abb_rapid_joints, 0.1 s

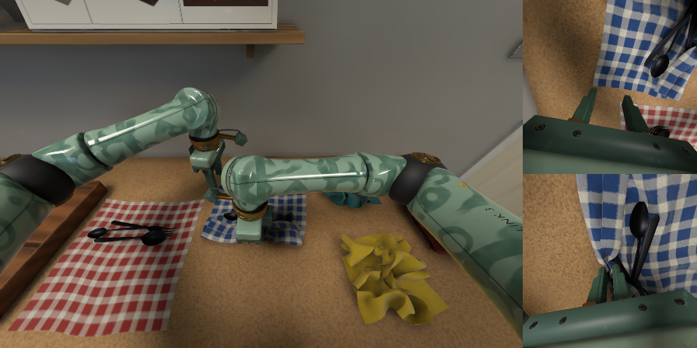R joints 89 10 -88 109 115 -114 49, 392 24 842, 0 1 -100, 100 -5 0, 11. L joints 90 29 -74 92 123 -125 6, 544 134 889, 0 0 -100, -99 15 0, 44. Torso joints 230. Base. Head 0 46. Camera 195 0 1265, 70 0 -72, 0 -100 0
T_ROB_R: MoveAbsJ [89.4,10.2,-87.8,108.8,115.1,-114.1,48.6], vmax, fine, tool0;
T_ROB_R: g_MoveTo 11.3;
T_ROB_L: MoveAbsJ [90.2,28.9,-74.0,92.4,122.9,-124.7,6.1], vmax, fine, tool0;
T_ROB_L: g_MoveTo 44.0;
Set_torso [230.4];
Set_base [0.0,0.0,0.0];
Set_head [0.0,45.8];

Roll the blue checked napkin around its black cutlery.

T_ROB_R: MoveAbsJ [89.4,10.2,-87.8,108.7,115.1,-114.1,48.6], vmax, fine, tool0;
T_ROB_R: g_MoveTo 8.3;
